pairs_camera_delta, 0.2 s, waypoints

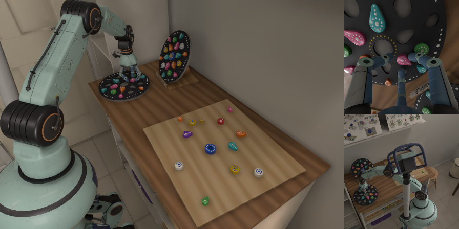R -219 -201 1284, 5 74 67, 86 -38 35, 40, tips 0 -28 147, 22 13 147, -25 15 147. Base. Camera 721, -5 -75 -66

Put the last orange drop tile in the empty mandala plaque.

position x=+5 y=-8 z=-17 rotation rx=+0.0 ry=-0.6 rz=-0.5 grip=-10 thumb thumb_x=+0 thumb_y=+7 thumb_z=-2 index index_x=-7 index_y=-4 index_z=-3 middle middle_x=+8 middle_y=-4 middle_z=-2 | base forward=+0 left=+0 turn_left=+0.0
